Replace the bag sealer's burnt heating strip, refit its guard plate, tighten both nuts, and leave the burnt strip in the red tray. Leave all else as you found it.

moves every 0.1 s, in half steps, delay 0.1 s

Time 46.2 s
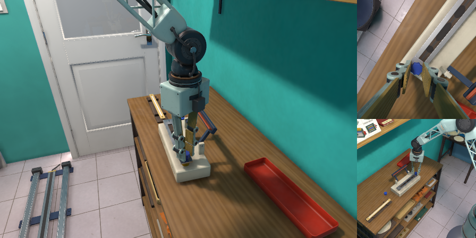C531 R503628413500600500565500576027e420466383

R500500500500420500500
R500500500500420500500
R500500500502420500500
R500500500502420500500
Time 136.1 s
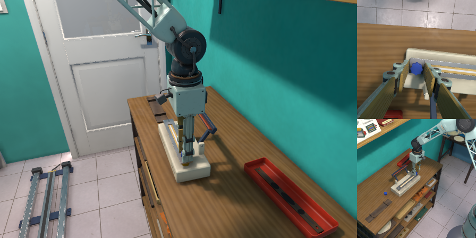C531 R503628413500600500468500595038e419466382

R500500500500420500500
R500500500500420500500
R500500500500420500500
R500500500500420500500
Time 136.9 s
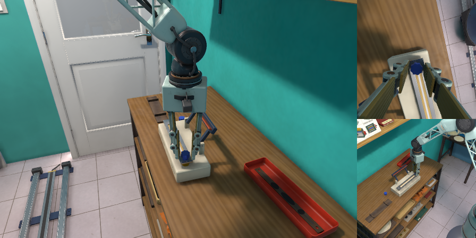C531 R503628413500600500400500503038e420466383

R500500500500420500500
R500500500500420500500
R500500500502420500500
R500500500502420500500
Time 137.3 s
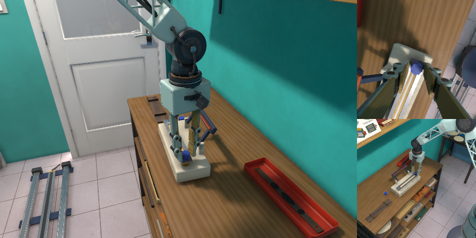C531 R503628413500600500416500445038e420466383

R500500500500420500500
R500500500500420500500
R500502500500420500500
R500500500500422500500
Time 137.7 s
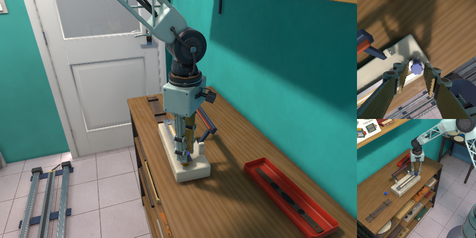C531 R503628413500600500463500407038e420466382

R500500500500426500500
R500500500500434500500
R500500500500462500500
hold
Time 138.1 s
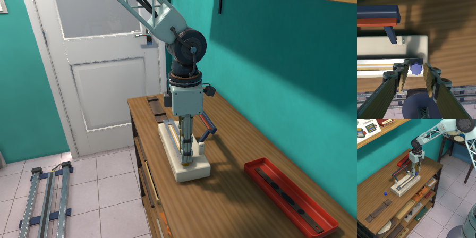C531 R503628413500600500514500401038e420466382

hold
R500500500500500500462
hold
hold
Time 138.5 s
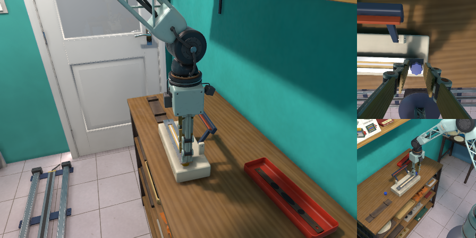C531 R503628413500600500516500401037e420466383

hold
hold
hold
R500500500500508500500
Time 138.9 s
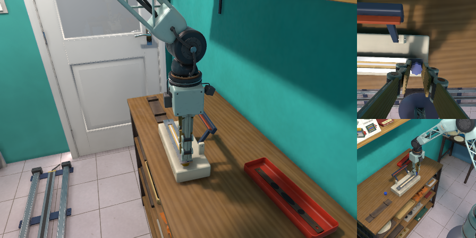C531 R503628413500600500516500401027e420466383

R500500500500534500500
R500500500500560500500
R500500500500574500500
R500500500500578500500
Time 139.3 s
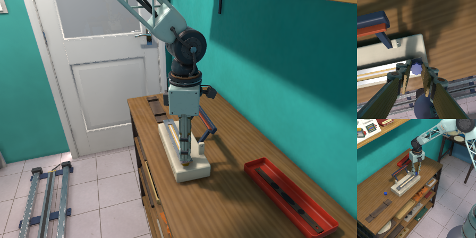C531 R503628413500600500484500401027e420466383

R500500500500578500500
R500500500500580500500
R500500500500580500500
R500500500500580500500
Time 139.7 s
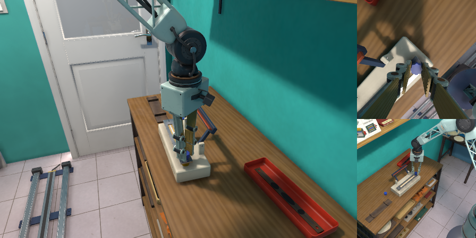C531 R503628413500600500431500427027e420466382

R500500500500580500500
R500500500500580500500
R500500500500580500500
R500500500500580500500
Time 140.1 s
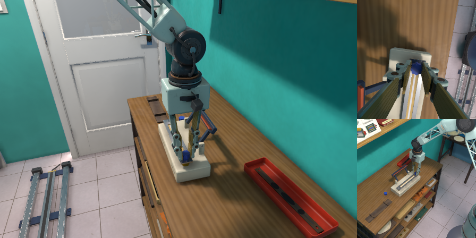C531 R503628413500600500402500480027e419466382

R500500500500580500500
R500500500500580500500
R500500500500580500500
R500500500500580500500
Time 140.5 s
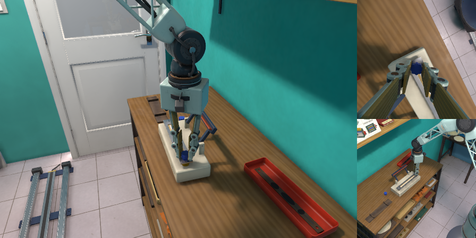C531 R503628413500600500408500540027e419466382

R500500500500580500500
R500500500500580502500
R500500500500580502500
R500500500500580500500
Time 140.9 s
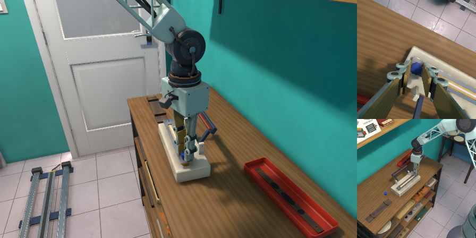C531 R503628413500600500448500585027e419466382

R500500500500580500500
R500500500500580500500
R500500500500580500500
R500500500500580500500
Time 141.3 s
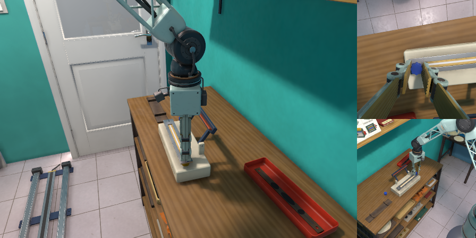C531 R503628413500600500506500600027e419466383

R500500500500580500500
R500500500500580500500
R500500500500580500500
R500500500500580500500
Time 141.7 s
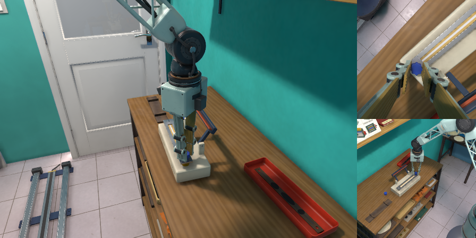C531 R503628413500600500562500578027e419466383

R500500500502580500500
R500500500500580500500
R500500500500580500500
R500500500502580500500
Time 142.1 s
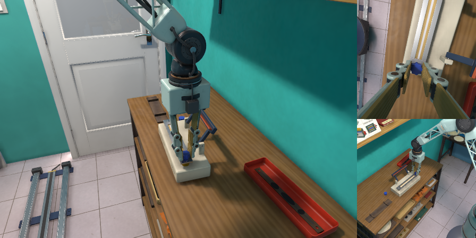C531 R503628413500600500596500528027e420466383

R500500500500580500500
R500500500500580500500
R500500500500580500500
R500500500500580500500
